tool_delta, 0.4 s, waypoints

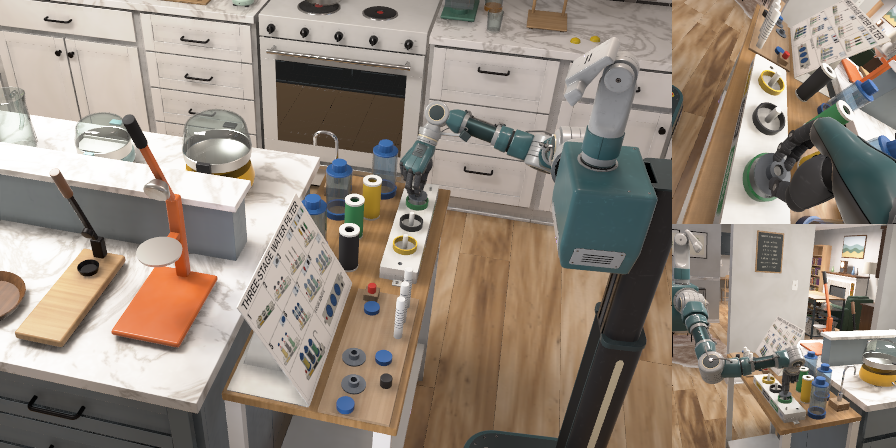R 257 1234 1805, 0 100 0, -58 -1 -82, 16, tips 16 30 124, 24 62 125, 6 59 124, -10 43 56, -22 42 51. Base. Camera 2185, 1 60 80, 100 -2 0

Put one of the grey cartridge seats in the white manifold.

R500500511501501501485t503515495i498489496m500497499r500500500l501499500 B500500500
